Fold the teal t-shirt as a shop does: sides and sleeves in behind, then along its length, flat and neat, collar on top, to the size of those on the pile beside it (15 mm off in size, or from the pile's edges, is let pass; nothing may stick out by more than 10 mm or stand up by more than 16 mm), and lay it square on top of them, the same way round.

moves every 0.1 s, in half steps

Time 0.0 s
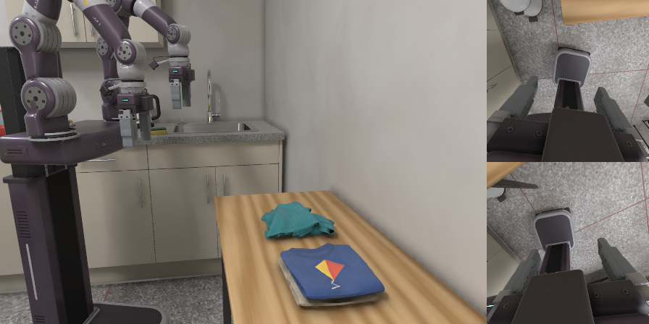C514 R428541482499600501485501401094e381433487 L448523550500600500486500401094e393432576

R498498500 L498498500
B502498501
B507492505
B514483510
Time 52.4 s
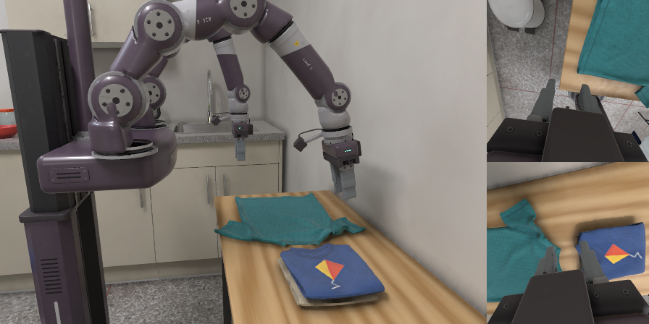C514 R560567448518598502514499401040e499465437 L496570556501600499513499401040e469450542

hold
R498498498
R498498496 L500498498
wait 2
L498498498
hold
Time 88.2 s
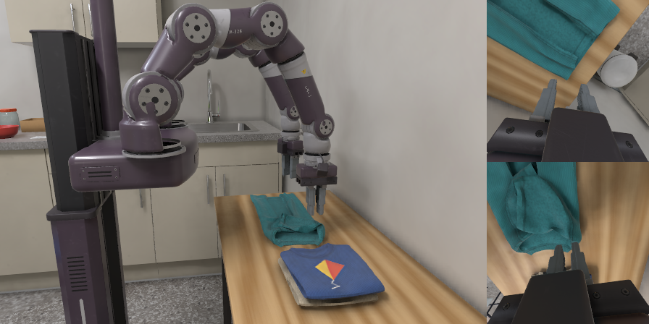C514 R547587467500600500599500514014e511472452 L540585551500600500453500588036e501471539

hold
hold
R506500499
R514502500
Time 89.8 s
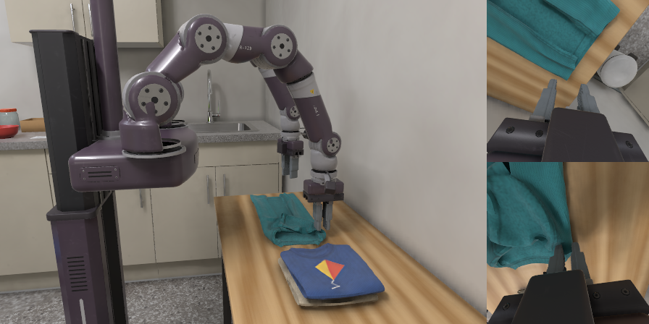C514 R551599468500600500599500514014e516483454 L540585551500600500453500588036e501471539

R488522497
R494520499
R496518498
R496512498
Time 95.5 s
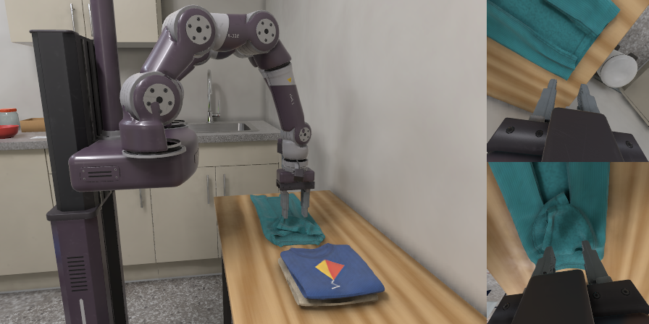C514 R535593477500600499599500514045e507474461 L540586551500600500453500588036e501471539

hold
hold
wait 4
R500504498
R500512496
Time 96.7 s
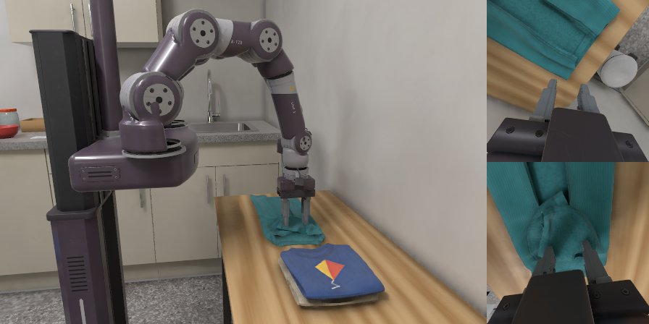C514 R535600477500600499599500514045e509480462 L540585551500600500453500588036e501471539

R500526496
R500516498
R498508498
hold
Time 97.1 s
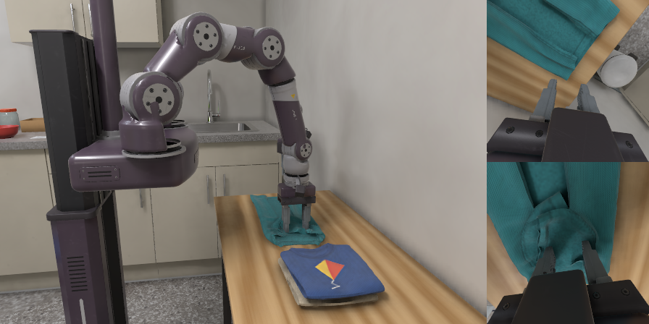C514 R536603477500600499599500514045e510483462 L540585551500600500453500588036e501471539

hold
hold
R498494498500500500490
R498484498500500500490
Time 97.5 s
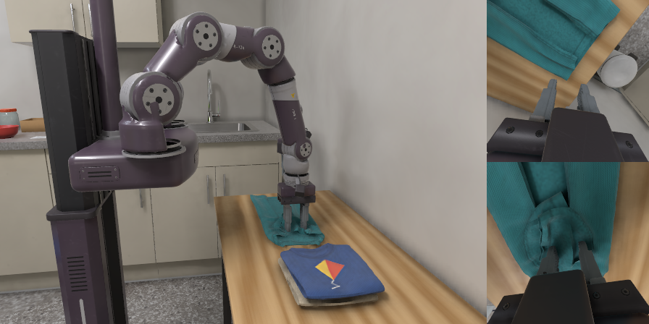C514 R536603477500600500599500514035e510483462 L540586551500600500453500588036e501471539

R498472500500500500495
R498466504
R496468515
R491476525
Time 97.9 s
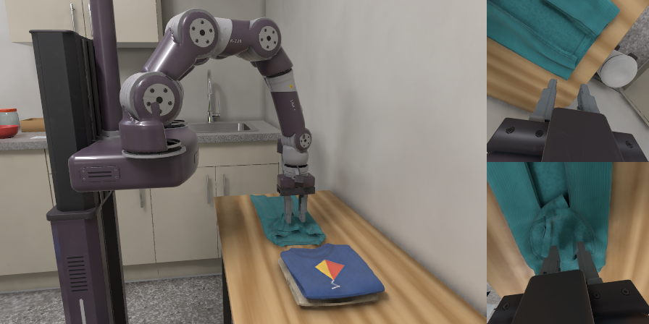C514 R535597479500600500599500514030e508478462 L540585551500600500453500588036e501471539

R488486536
R487496540
R488506536
R489516529
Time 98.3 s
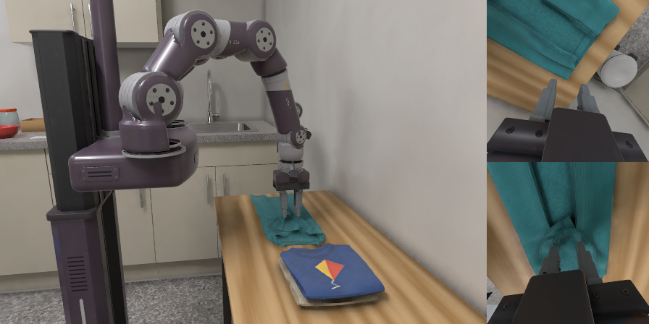C514 R533597487500600499599500514030e506478467 L540585551500600500453500588036e501471539

R492526519
R495530507
R498528500
R498522498
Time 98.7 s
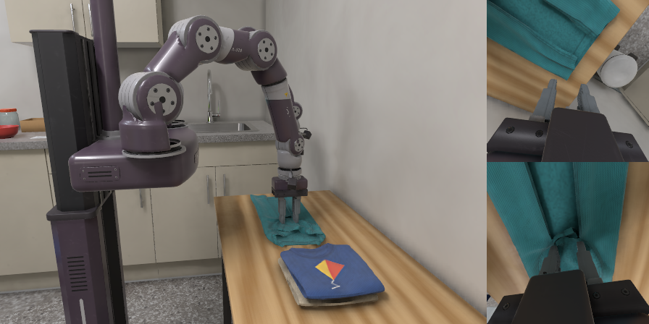C514 R532603489500600499599500514030e507483470 L540585551500600500453500588036e501471539

R498512498
hold
hold
hold
R498490498500500500508 L500500498500500500504
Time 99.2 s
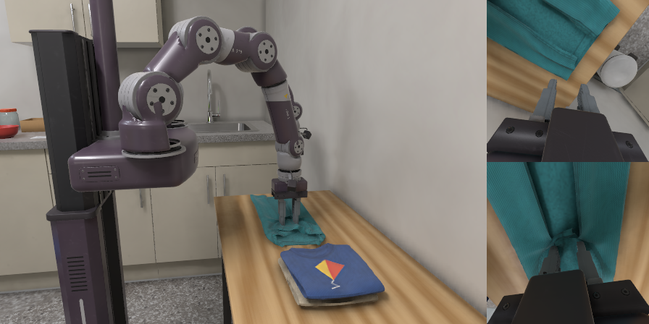C514 R532603489500600499599500514030e507484470 L540585551500600500453500588036e501471539

R498476498 L500502498
R496462500500502500500 L498504498
R493454505500506500500 L498504498
R490458513500518500500 L498504498
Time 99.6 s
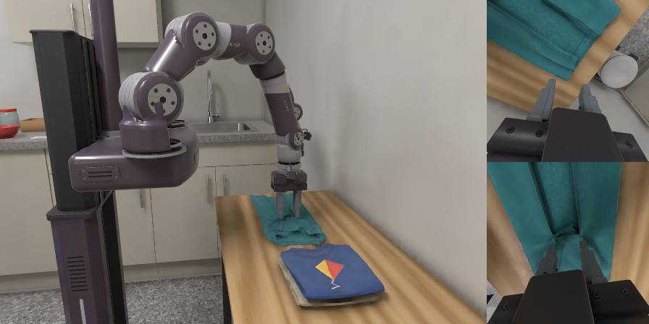C514 R532597489500600500599500512038e505479469 L540587551499600500453500588040e502472539

R486470518500530500500 L498504498
R483478526500536500500 L500504500
R478480533500538500500 L500502500
R475482541502538500500 L500502498
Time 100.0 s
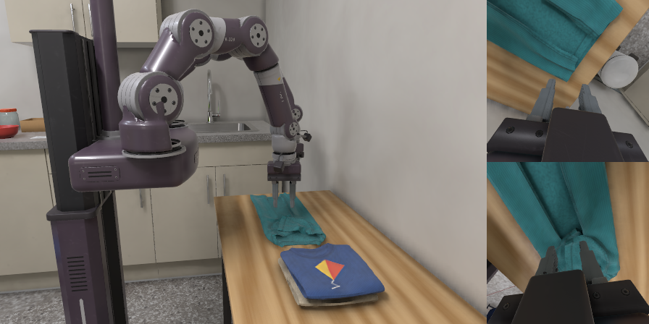C514 R528591495500600499599500488038e501475471 L541588551499600500453500588040e502473539

R473484546502538500500
R472488550500538502500 L500502496
R472490552500538502500
R472492552502538500500 L500502498
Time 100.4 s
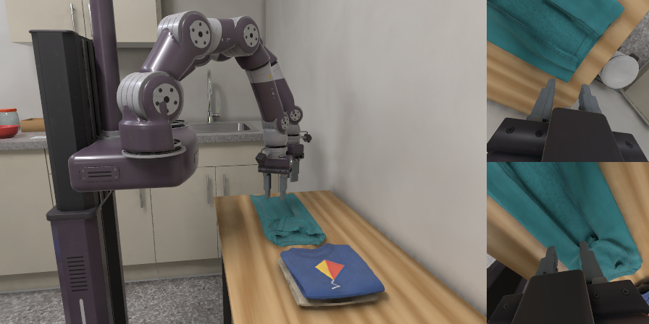C514 R523589505500600499592500461038e496475477 L541589550500600500453500588040e503474539

R474494552502538500500 L500502498
R476496549502538500500
R478496547502538500500 L500500496500502498500
R479498545502538502500 L500502496
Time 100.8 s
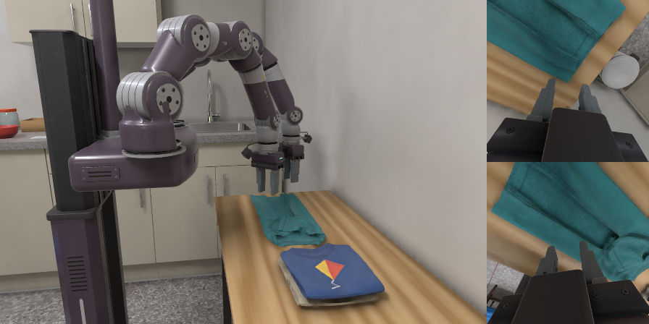C514 R518588516500600499577499437038e492476482 L541589550500600500453500588040e503474539

R481500547502538502500 L500502498
R481502547500538500500 L498502498502502500500
R481502547500538500500 L498502498
R482502549502538500500 L498502496500502500500
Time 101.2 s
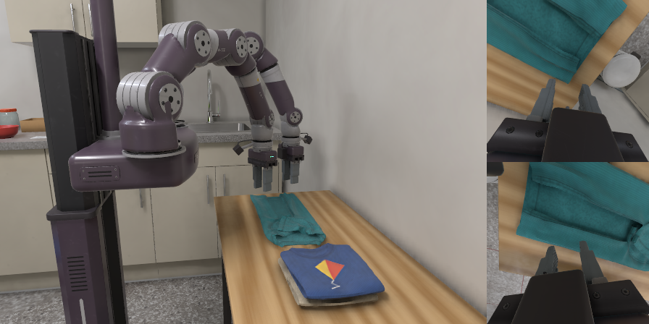C514 R514589526500600499557499418038e489480487 L541590550500600500454500589040e503475539

R482504549502538500500 L500502496
R482506551502536500500 L500502498500502500500
R484506550502536500500 L498502498
R485508546502534500500 L498502498500502500500
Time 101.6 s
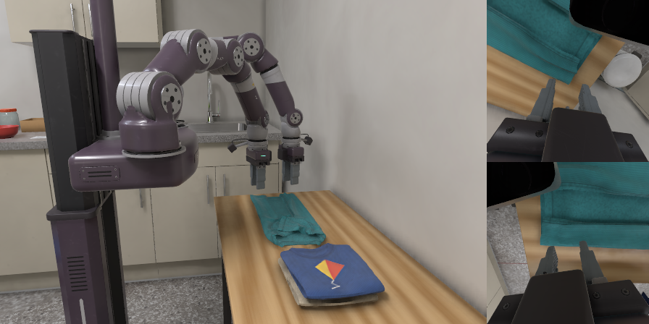C514 R511590537499600499532499405038e487486492 L541591550500600500456500590040e503476539

R487508542502530500500 L498502496
R490506531502524500500
R492504521502516500500
R495500511502508500500
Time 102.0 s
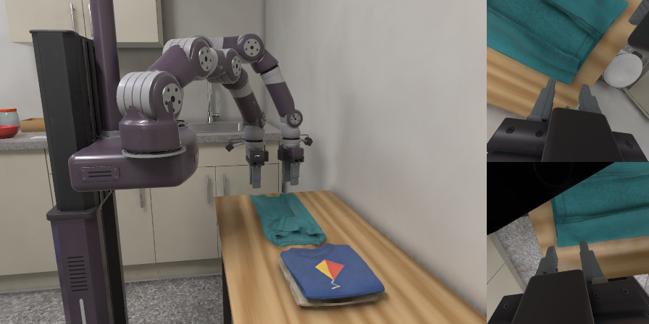C514 R509592545499600499515499401038e485491496 L541592550500600500456500590040e504476539

hold
hold
hold
R500504500500500498500 L498504500500500500503
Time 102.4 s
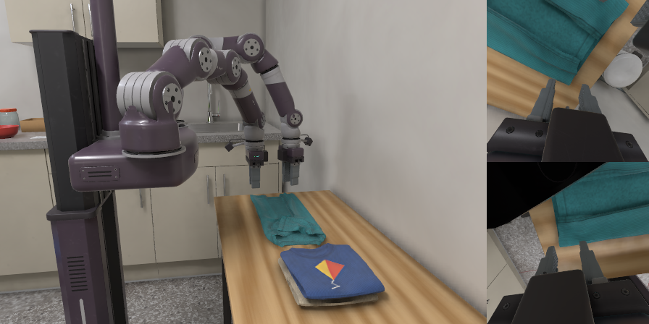C514 R509592545499600500514500401038e485492496 L541592550500600500456500590042e504476539

R502510502498500498500 L498510502498498500500
R503516506494500499500 L500516504496494498500
R505520507492500499500 L501518506496492497500
R503524506492500499500 L501522506496492498500
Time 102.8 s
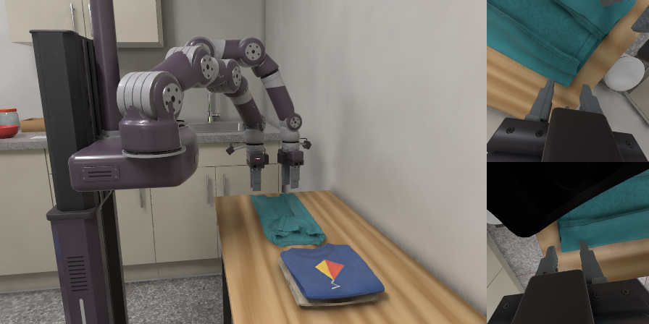C514 R510596547500600495514495401038e485498498 L541596551501600497452503588043e504479541

R502524502494500499500 L498524502496492498500
R500524500496500498500 L500524500498494498500
R500524498496500498500 L498524498498496498500
R498522498 L498524498
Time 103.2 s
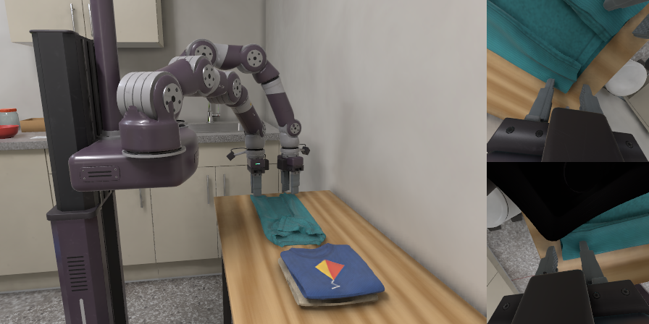C514 R510601547501600491513491401038e485505500 L541601552501600495449505586043e506484543

R498522496 L498522498
R498518498 L498518498
R500510498 L498512498
R498504498e502500504 L500506498
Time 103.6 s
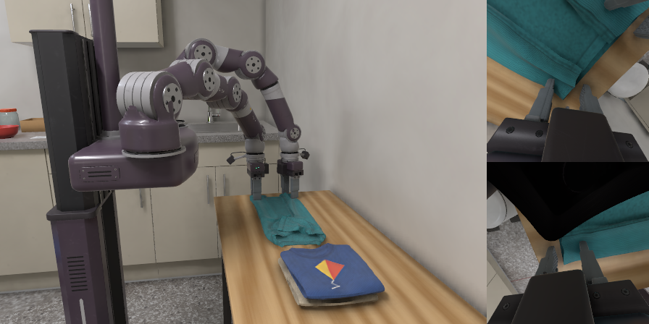C514 R510604547501600491513491401038e485509500 L541605552502600495449505586043e505489542

hold
hold
hold
R498504498500500500493 L498500498502500500493
hold
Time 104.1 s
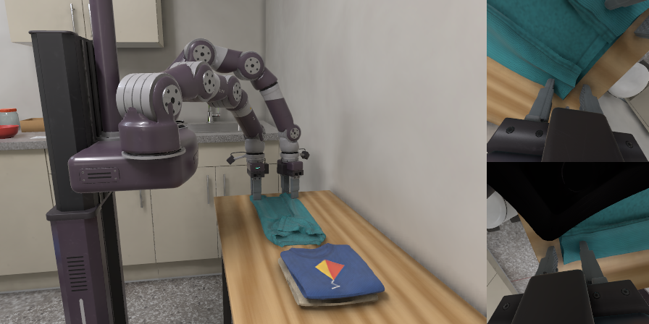C514 R510604547501600491513491401037e486508500 L541605552502600495449505586036e504489542

L498502498500500500493
R498504496500500500493
L498502500500500500493
R498504498502500500493
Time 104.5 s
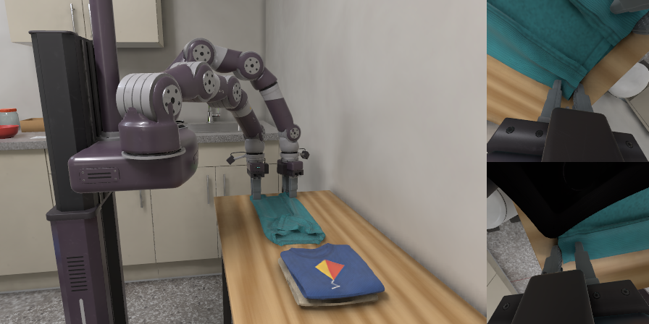C514 R510604547501600491513491401024e486508500 L541605552502600495449506586023e503489542

L498502498502500500493
R498506498500500500493
L498502498500500500494
R498506498500500502496
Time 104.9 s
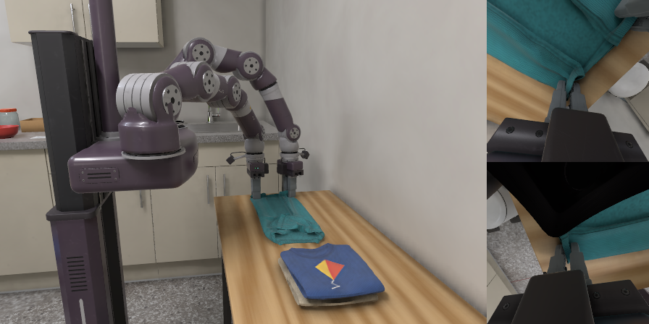C514 R510604547501600491513491401012e485508500 L541605552502600495449506586011e503490542

L498502500500500500496
R498506496502500500497
L498502498502500500497
Le481522492
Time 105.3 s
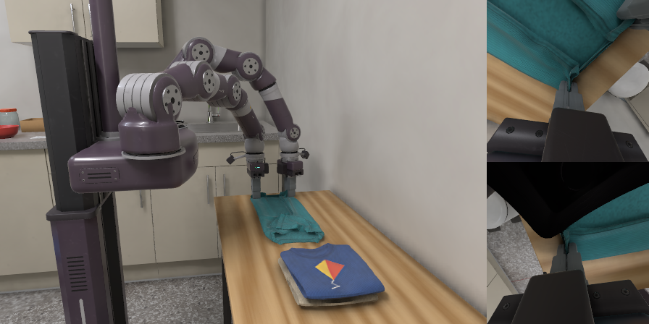C514 R510604547501600491513491401006e485508500 L541605552503600495449506586004e503490542

Le481522494
R498506496500500502497 L496504498500500502500
hold
L498504498500500500504
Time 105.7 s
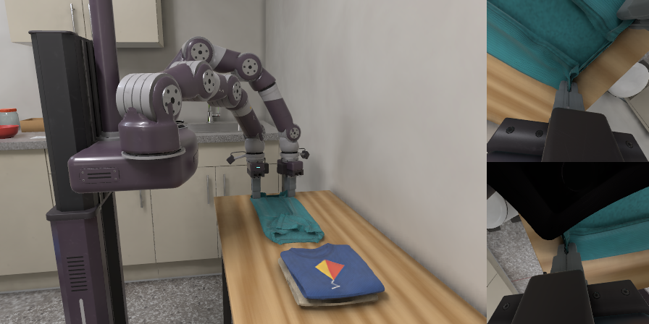C514 R510604547501600491513491401005e486508500 L541605552502600495449505586004e502490542

R498508496 L496504497
hold
R498508496500500500504
Le487520495
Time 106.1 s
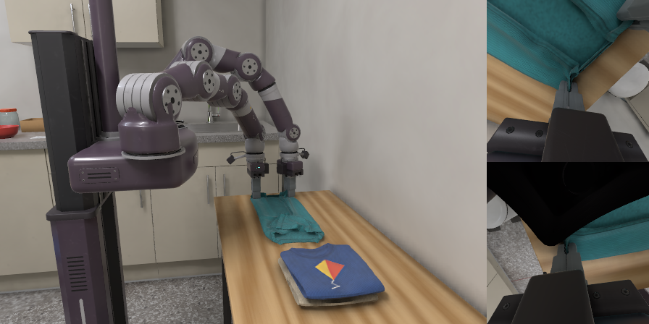C514 R510604547501600491513491401005e486508500 L541605552503600495449506586004e502490542

Le487520495
Le489518495
hold
Le494514497
L496506497
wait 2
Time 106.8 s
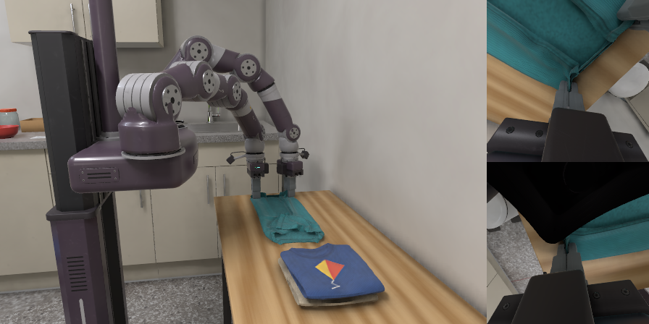C514 R510604547501600491513491401005e486508500 L541605552503600495449506586004e501491541

R500500496502500502490 L496498497502500502490
R499492494504500502500 L498486496e491496493
R499478494506500501500 L500472496504502503500e487488490
R497462492508500501500e502474496 L499458492506502503500e490474487
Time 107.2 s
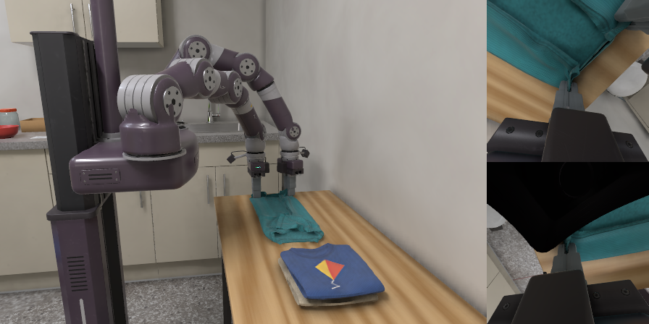C514 R510602547501600494513494401004e486504499 L541602551501600496449504586004e499490540

R499450488510500501500 L499448488506502501500
R500448480508500501500 L500446484504504502500
R501444478504500502500 L503444477502504502500
R503448473 L501448472500506502500
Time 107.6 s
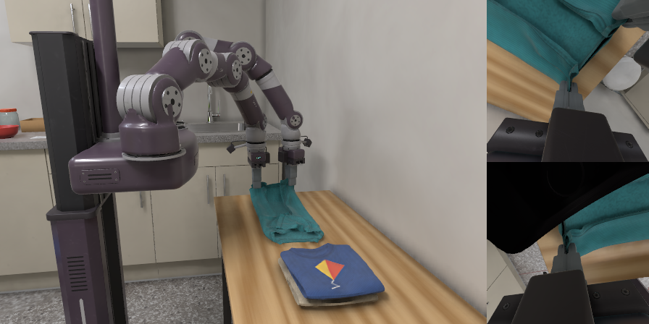C514 R511592544500600500513500401004e486492495 L542591548501600500451501587004e497481536

R502450468 L502452468500506502500
R502454464 L502454464500508502500
R503456459 L501456458500508500500
R503460455 L503458455500508500500
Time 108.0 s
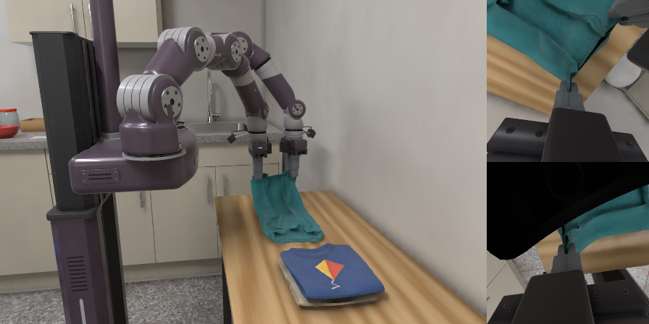C514 R511582537500600500513500401004e486481490 L542582541500600500455500589004e494474532

R502462453 L502464451500510500500
R504466451 L504468451500510500500
R504472449500498502500 L504472449500510500500
R504476447 L504476447500510502500
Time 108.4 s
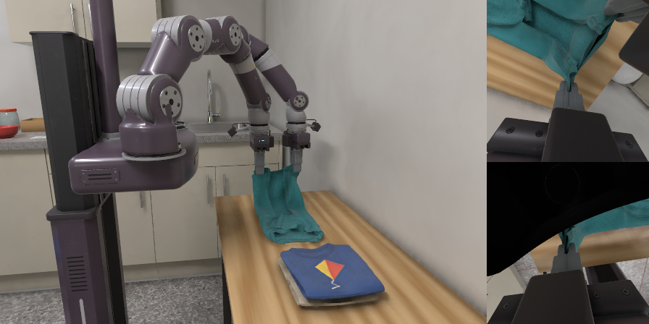C514 R512575527500600500514500401004e486472483 L543575531501600501462500592004e493470526

R504478447502500500500 L503478445500510502500
R503480445 L503480445502512500500
R505484445502500500500 L503482443502512500500
R505486443 L505486443502512500500
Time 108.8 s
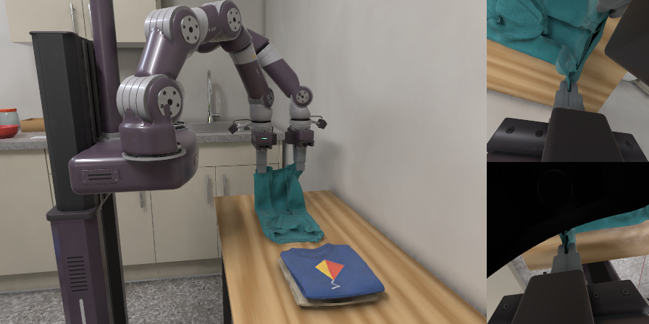C514 R514572516500600502514502401004e486465475 L544571520500600502469498595004e492468520

R503490443502500502500 L505490443502510502500
R503492443 L503494443502510502500
R505498443 L503498443502512500500
R505500443502500500500 L503500443502512500500
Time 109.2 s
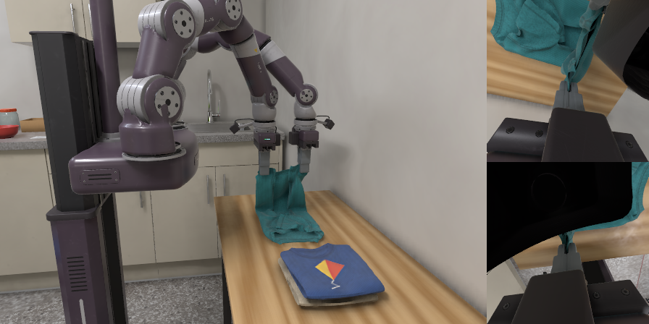C514 R515570504499600504514504401004e486460468 L546570508499600504477496597004e493469513

R503504443 L503504443502512502500
R503508443502500500500 L503508443502512502500
R505510445 L505510443502512500500
R503510445502500500500 L503510445502510500500
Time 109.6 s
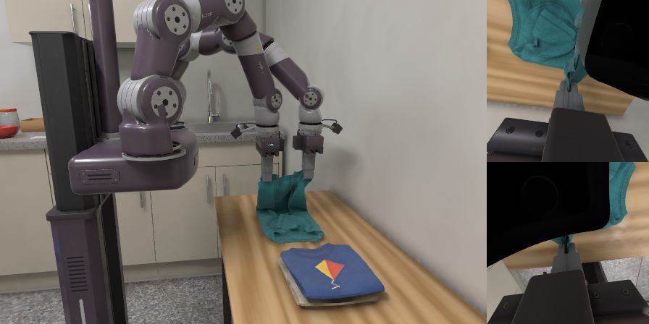C514 R516572493499600506514506401004e488458462 L547572496499600506485494599004e495472506

R504512447 L504512447502510500500
R504516447502500500500 L504516447502512500500
R504522449 L502522449502512500500
R502528451502500502500 L504526449500510500500e518522466
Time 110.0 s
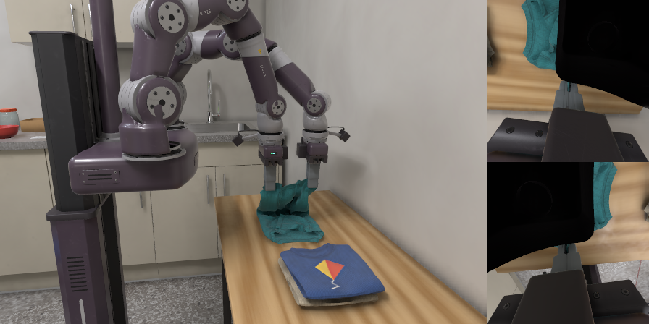C514 R518576482499600508514508401004e490458456 L548575485499600509493491599004e497477500

R502532453502500502500 L502532453502508502500e522524465
R503534457502500500500 L503534457502510502500
R501538460502500498500 L501540462502510500500
R500540464502500500500 L502540464502508500500
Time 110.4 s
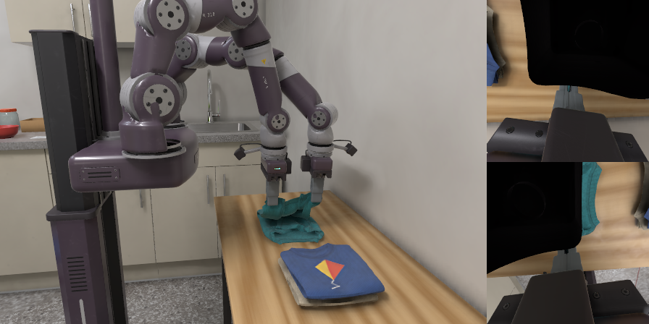C514 R518583472498599510513510401004e495463453 L550583476498599510499490599004e501483493

R500544470502500500500 L500546470502506500500
R501548476504500500500e527536491 L503548475502504500500
R500546482 L500546484502504500500e514538480
R499542488502500500500e512522497 L501542490e512532484
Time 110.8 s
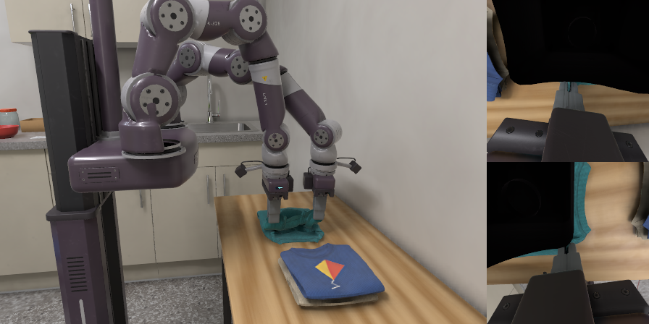C514 R519593467497599512513513402004e500471450 L550593471498599513503487599004e503493488

R497532494502500500500 L497532494502502500500
R496522497 L498522498
R498510500 L498510500
hold
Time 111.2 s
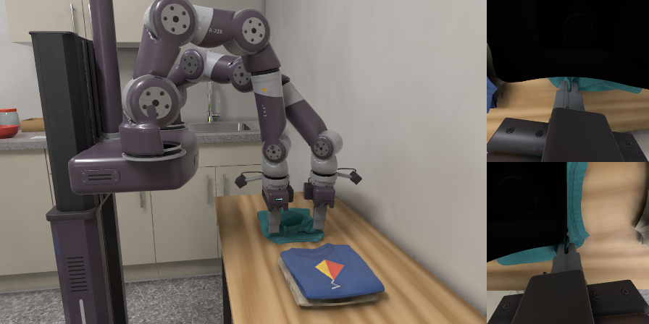C514 R519599466497599513513514402004e501476450 L550598470498599514504486599004e504497486

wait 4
R498498502 L498498502
hold
hold
L498498502
hold
R498498502
R498492502 L498492502
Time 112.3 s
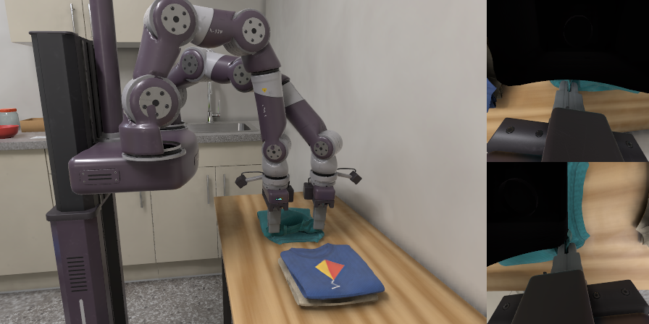C514 R519599466498599513513514402004e501476450 L550598470498599514504487599004e504497487

R498486502 L500484504500500498500
R497476506498500500500 L501474510498498498500
R497470508496500498500 L502468514
R497466512496500498500 L504464518496496500500
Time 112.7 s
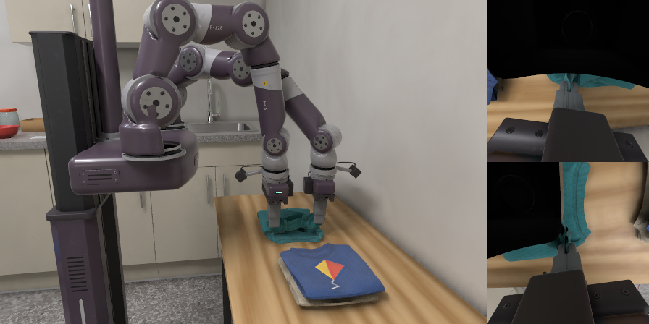C514 R519594467498599512513512402004e501471451 L551594471499599512502488599004e504492488

R498464518496500500500 L503464522496496498500
R495464527496500500500 L504464530496496498500
R494468533 L502466536498494500500
R495478527 L502476530
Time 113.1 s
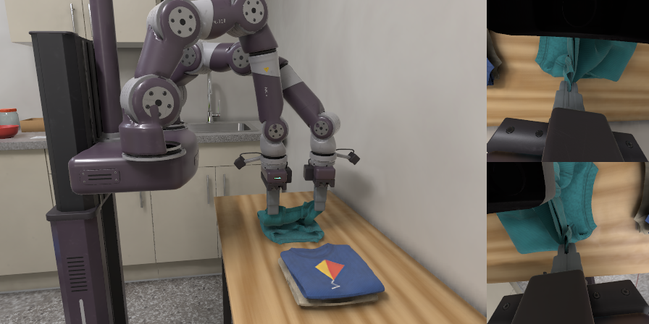C514 R519587472499600509513509401004e500464456 L552587477499600509498491600004e503485493

R498490514 L500490516502496500500
R499512492504500502500 L501512494504498500500
R501530478506500501500 L501528478506500499500
R501538474506500501500 L503538475506500499500
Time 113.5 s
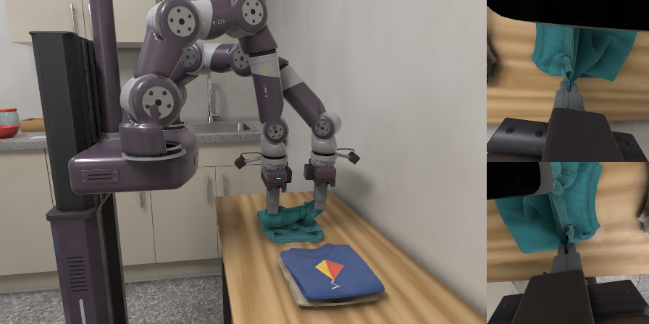C514 R519589472498599512513512402004e500466454 L552589477498599512497488599004e504488492

R499538478 L502540480504500500500
R498536486502500500500 L500538486
R499532490 L499532492
R497524494 L500524496
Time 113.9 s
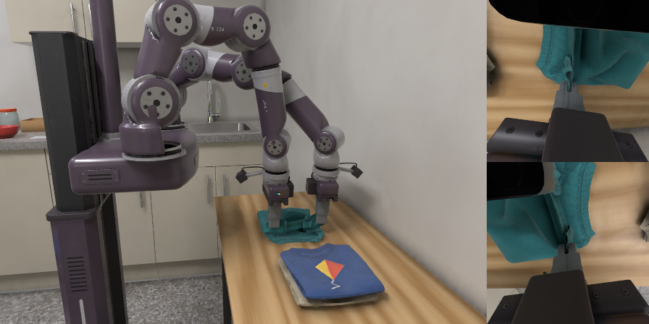C514 R519597469497599514513514402004e501474452 L553597474498599514497486599004e505496489

R498516496 L500516498
R498508498 L498508500
L498502500
hold
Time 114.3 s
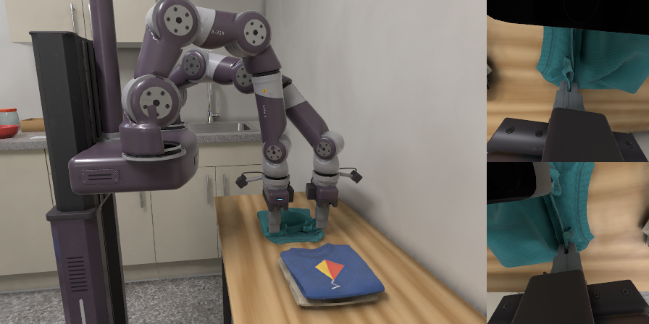C514 R519599468498599514513514402004e502476451 L553600473498599513497487599004e506498489

hold
hold
L500492498500506500500
L502488496500512500500
L501486494500518502500
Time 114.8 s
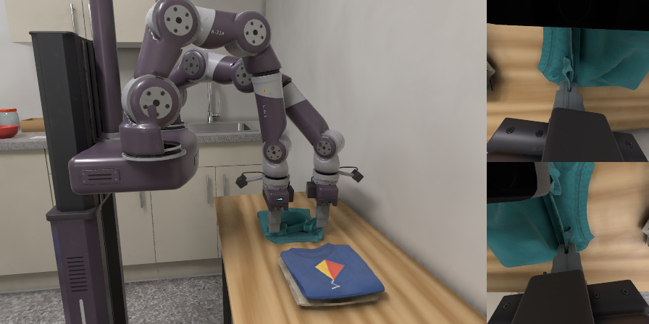C514 R519599468498599514513514402004e502476451 L553598473498599513502487599004e506497488

L501486492500524504500
L501488494500526504500e503496494
L502494496500528502500e503496496
L500502500498528502500
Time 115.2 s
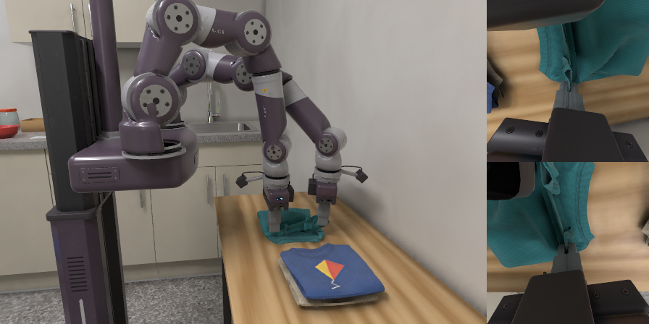C514 R520599468498599514513514402004e502476451 L553597471498599514521487597004e506496487

L498508502498526502500
L500506502500520502500
L500506502500516502500
hold
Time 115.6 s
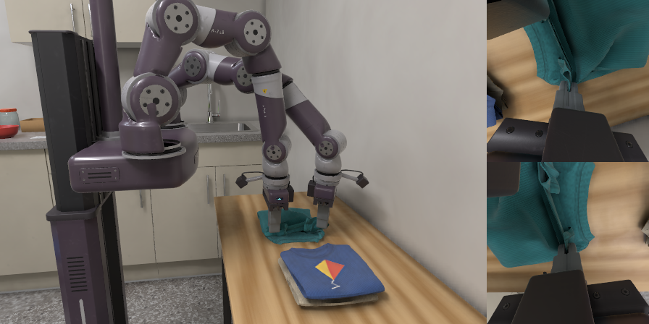C514 R520599468498599514513514402004e502476451 L553599472498599514534488593004e506498487

hold
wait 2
R496496498 L500494498
R498492498 L500490496500498498500
R498490496 L501486494
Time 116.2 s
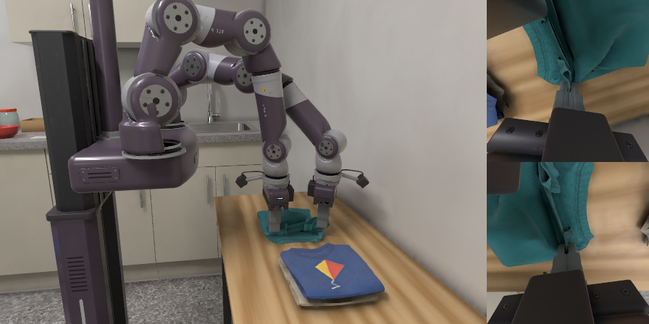C514 R520598468498599514513514402004e501475451 L553598471498599514534488593004e506497487

R497490494 L501486492500496498500
R497494494 L503488490
R497498494 L503494490500496500500
R497502492 L501502490500494500500
